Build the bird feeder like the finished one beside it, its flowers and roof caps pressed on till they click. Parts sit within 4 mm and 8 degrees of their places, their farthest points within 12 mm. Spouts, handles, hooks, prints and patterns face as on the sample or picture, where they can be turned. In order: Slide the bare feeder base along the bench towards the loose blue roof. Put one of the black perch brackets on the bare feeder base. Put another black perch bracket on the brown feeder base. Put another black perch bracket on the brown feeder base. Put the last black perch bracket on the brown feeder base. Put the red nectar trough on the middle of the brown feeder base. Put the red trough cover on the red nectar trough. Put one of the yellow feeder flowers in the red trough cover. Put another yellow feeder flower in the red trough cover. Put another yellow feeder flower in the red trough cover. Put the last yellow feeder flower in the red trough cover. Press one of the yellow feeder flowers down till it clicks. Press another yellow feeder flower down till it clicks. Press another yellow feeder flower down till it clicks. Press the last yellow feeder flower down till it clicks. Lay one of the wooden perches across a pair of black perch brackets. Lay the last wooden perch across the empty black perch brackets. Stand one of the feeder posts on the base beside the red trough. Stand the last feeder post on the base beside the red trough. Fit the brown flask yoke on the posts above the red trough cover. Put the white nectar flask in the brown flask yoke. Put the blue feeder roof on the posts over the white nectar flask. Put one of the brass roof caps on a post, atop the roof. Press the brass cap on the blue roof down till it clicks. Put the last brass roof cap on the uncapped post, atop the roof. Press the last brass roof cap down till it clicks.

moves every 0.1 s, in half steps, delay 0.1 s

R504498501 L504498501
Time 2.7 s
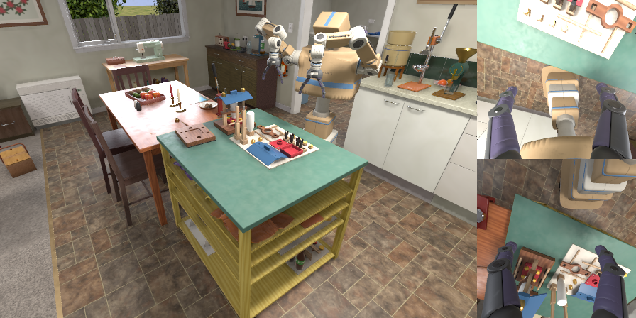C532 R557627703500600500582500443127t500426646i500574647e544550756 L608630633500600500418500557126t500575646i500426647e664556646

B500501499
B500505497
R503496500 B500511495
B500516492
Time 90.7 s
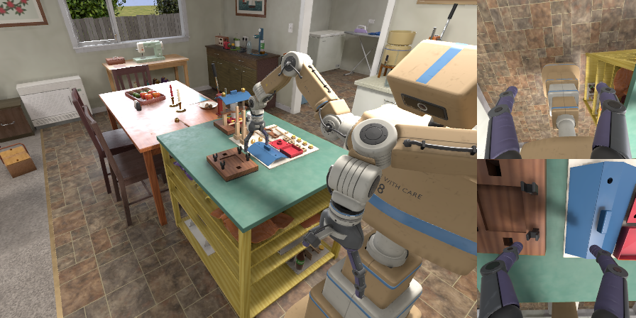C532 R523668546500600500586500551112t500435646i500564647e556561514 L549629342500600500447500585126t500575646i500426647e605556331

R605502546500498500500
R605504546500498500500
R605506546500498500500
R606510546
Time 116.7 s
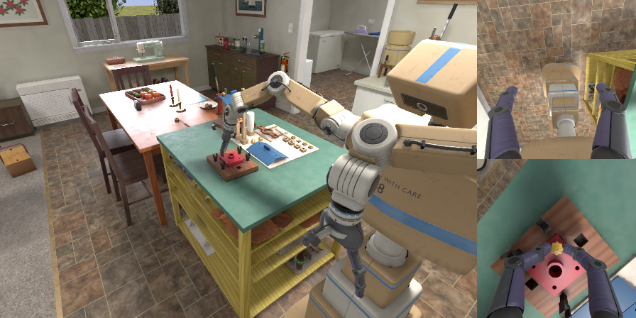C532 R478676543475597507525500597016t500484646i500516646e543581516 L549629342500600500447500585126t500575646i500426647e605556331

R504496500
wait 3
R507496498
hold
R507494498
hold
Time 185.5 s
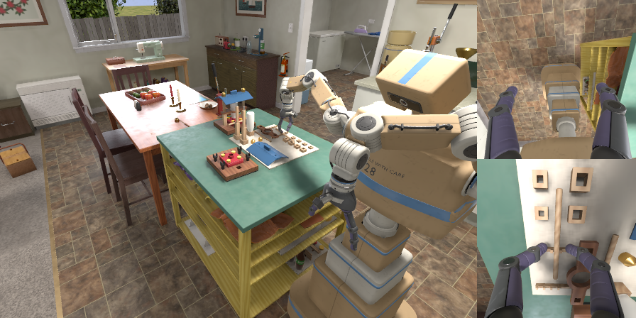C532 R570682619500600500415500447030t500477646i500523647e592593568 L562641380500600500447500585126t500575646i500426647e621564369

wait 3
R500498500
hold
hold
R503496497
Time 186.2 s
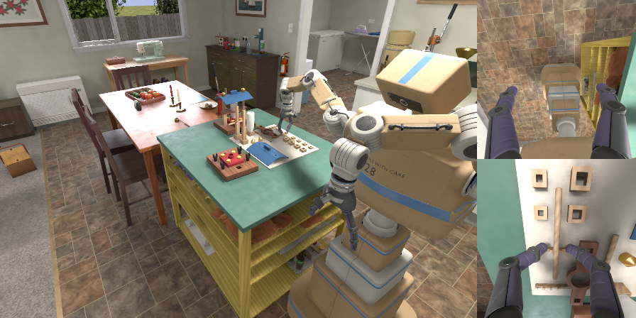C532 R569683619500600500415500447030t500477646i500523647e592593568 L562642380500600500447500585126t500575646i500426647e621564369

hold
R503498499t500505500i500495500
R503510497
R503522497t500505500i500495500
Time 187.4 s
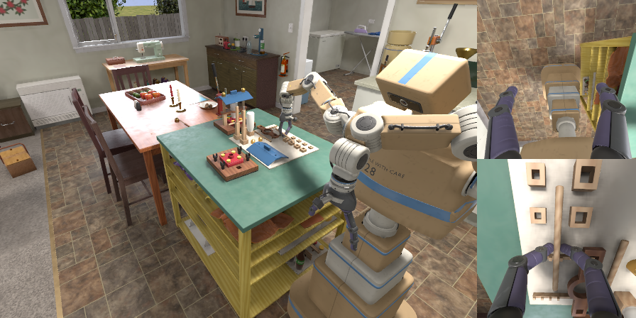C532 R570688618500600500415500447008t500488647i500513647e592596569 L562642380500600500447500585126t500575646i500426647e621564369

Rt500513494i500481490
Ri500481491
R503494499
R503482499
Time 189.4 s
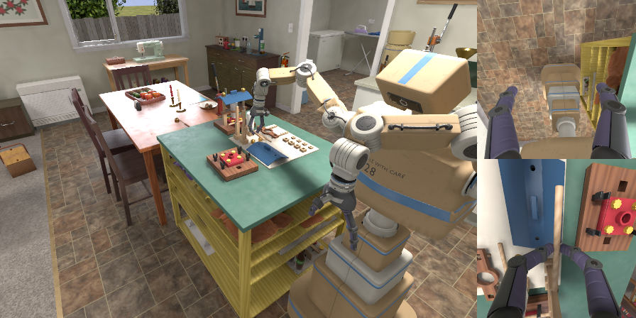C532 R518663572489599487415484449006t500489646i500511646e579583562 L562642380500600500447500585126t500575646i500426647e621564370

R420498425493500508500
R421500423493500508500
R420500425495500507500
R420502425495500507500
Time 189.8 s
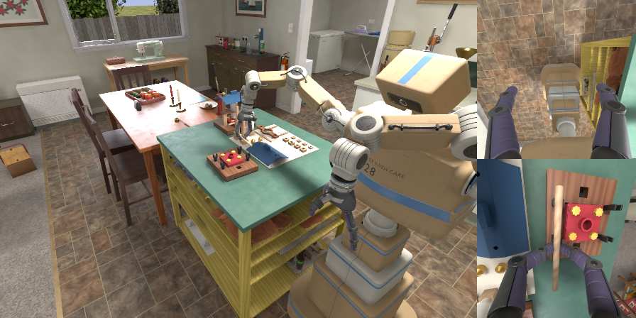C532 R501663556485597483416479450006t500489646i500511646e567586558 L562641380500600500447500585126t500575646i500426647e621564369

R421506423493500508500
R421510423493500508500
R422514426493500508500
R433518435
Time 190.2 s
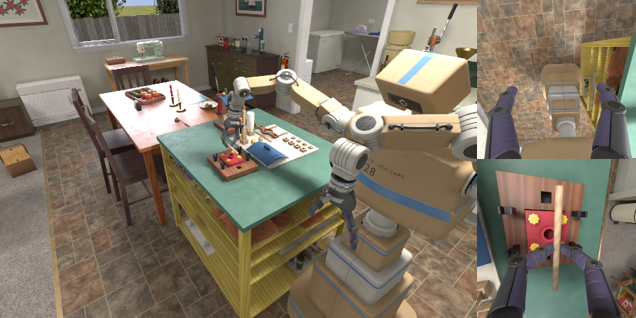C532 R483665540482596479416474452006t500489646i500511646e554588549 L562641380500600500447500585126t500575646i500426647e621564369

R449520450495500507500
R469520469
R486516486
R498510495
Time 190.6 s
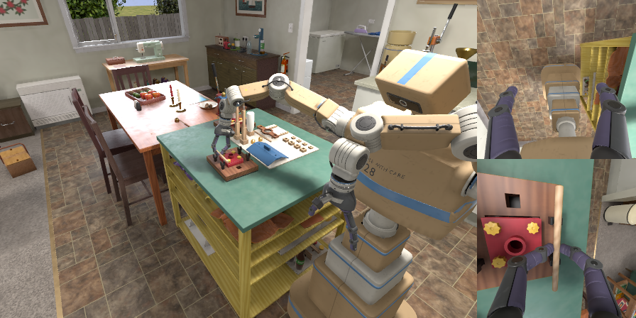C532 R473671531480595477417471453006t500489646i500511646e545590541 L562642380500600500447500585126t500575646i500426647e621564369

R503504497
hold
R503496499499500502500
hold
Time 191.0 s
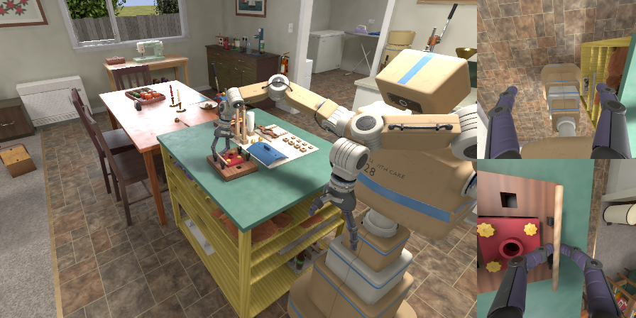C532 R473672531479595477417470452006t500489646i500511646e544591541 L562641380500600500447500585126t500575646i500426647e621564369

hold
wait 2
R506494500
hold
hold
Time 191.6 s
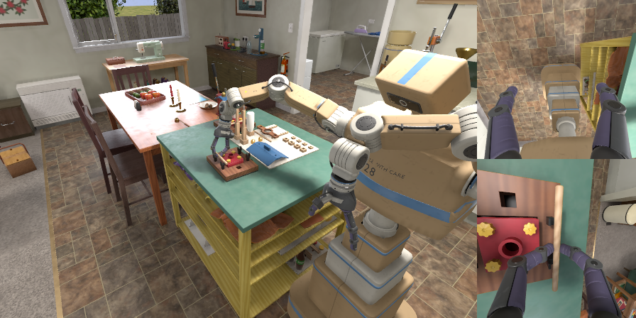C532 R473672531478595477417469453006t500489646i500511646e545591541 L562641380500600500447500585126t500575646i500426647e621564369

hold
R504498500
R504500500500498500500
R504504500
R504506500
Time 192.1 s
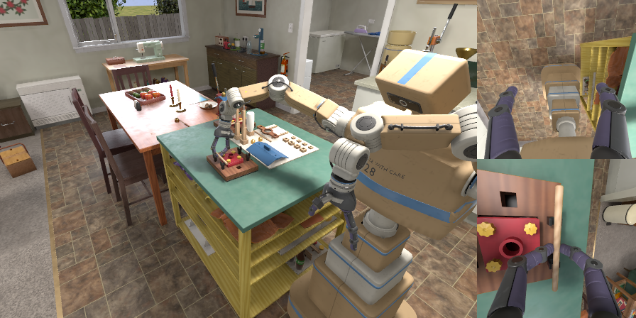C532 R473673531479595476418470452006t500489646i500511646e545592541 L562641380500600500447500585126t500575646i500426647e621564369

R504506500499500502500
R504506500
R504508500
R504508500
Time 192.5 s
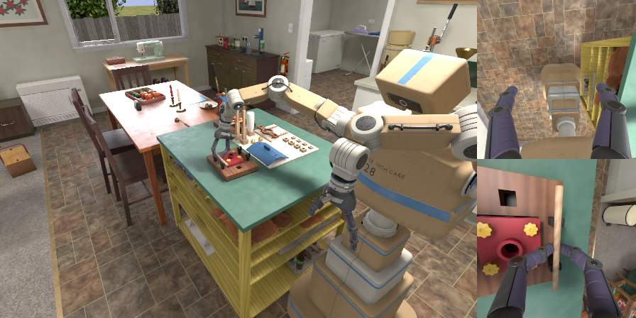C532 R473675531478595476418469452006t500489646i500511646e545593542 L562641380500600500447500585126t500575646i500426647e621564369

R506508500
R504508500
R504508500
R504506500
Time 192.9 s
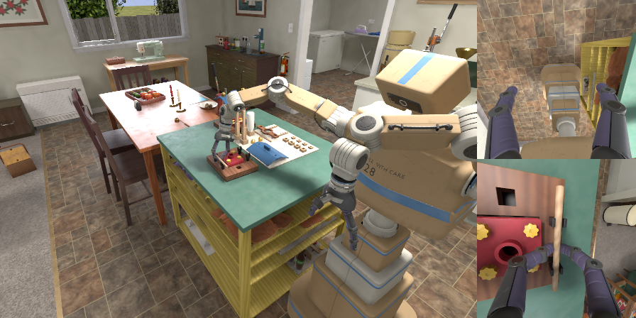C532 R473677531478595476418469452006t500489646i500511646e544594542 L562641380500600500447500585126t500575646i500426647e621564369

R504496500
R504494500
hold
hold
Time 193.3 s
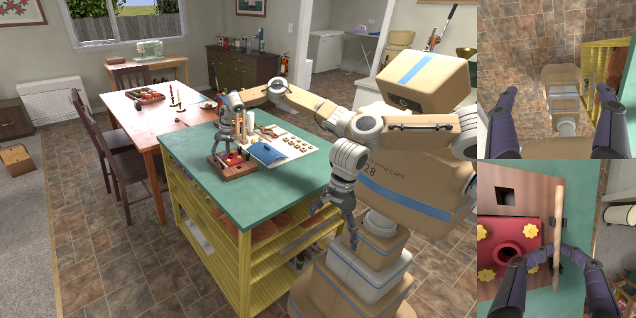C532 R473678531478595476418469452006t500489646i500511646e544594542 L562642380500600500447500585126t500575646i500426647e621564370

hold
hold
R506496500t500511495i500484493
Rt500505498i500493497
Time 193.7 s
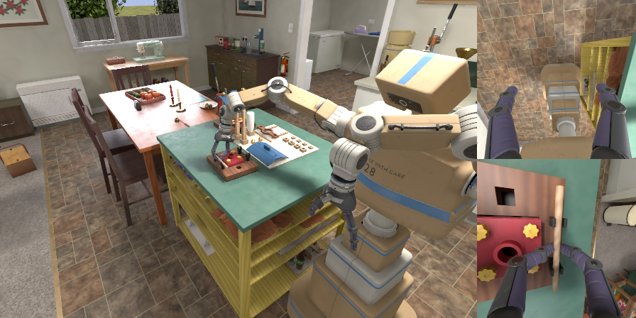C532 R473678531478595476418469452006t500489646i500511646e544594542 L562641380500600500447500585126t500575646i500426647e621564369

Rt500499500i500501500
Rt500497500i500502500
R504494500t500495500i500504500
Rt500494500i500505500
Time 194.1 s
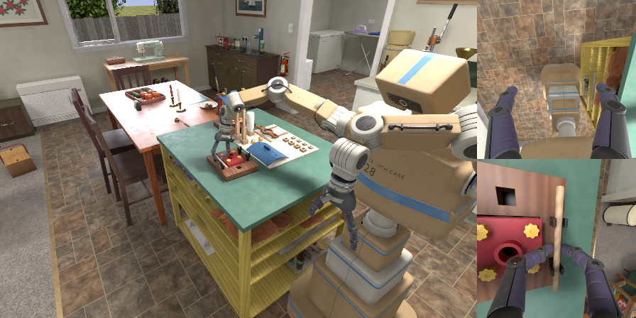C532 R473678531478595476418469452011t500487646i500514647e544594542 L562641380500600500447500585126t500575646i500426647e621564369

R504492500
R504488500i500502500
R505472498
R503458497
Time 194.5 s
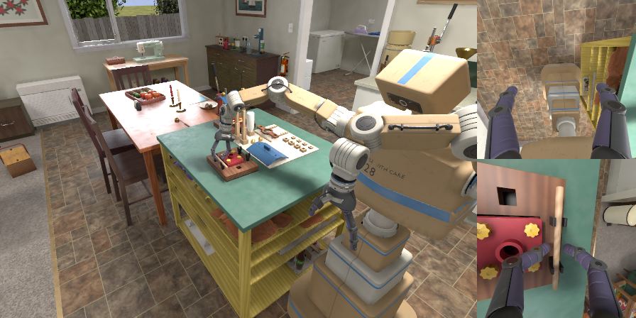C532 R473676532478595476418469452020t500482646i500518647e545594542 L562641380500600500447500585126t500575646i500426647e621564369

R504466500
R504484500
hold
hold
hold
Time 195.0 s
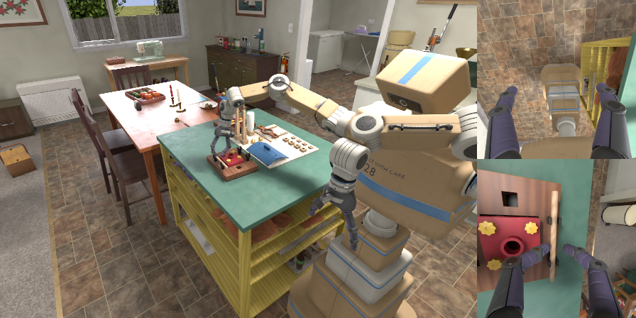C532 R473672531478595476418469452020t500482646i500518647e545591542 L562641380500600500447500585126t500575646i500426647e621564369

R513484510503500499500t500499500i500501500
R523472524504500500500
R540470546507500498500t500499500
R555480567510502497500
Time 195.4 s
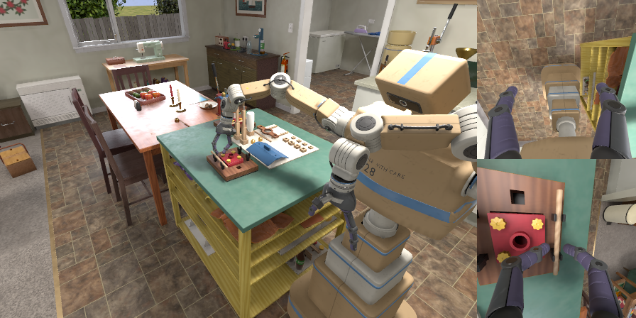C532 R476668535479595478418470451022t500481646i500519647e547590543 L562642380500600500447500585126t500575646i500426647e621564369

R563488581510502497500
R569496587510502496500
R574502590512500496500
R574506590512500496500
